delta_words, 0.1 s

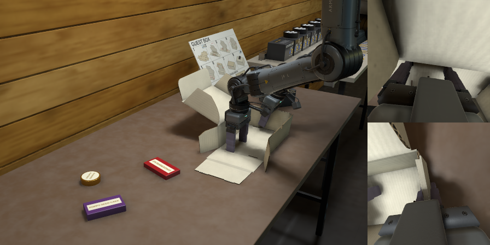R 309 582 1362, -26 95 17, 54 0 84, 13. L 188 596 1207, 0 100 0, 56 0 83, 83. Base. Camera 611, 0 39 92, 100 -1 0

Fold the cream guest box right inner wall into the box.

R left 4 up 1 near 6 tipaway 0 close 5 L left 9 up 17 near 18 tipaway 3 ccw 1 tipleft 1 close 40 B500500500
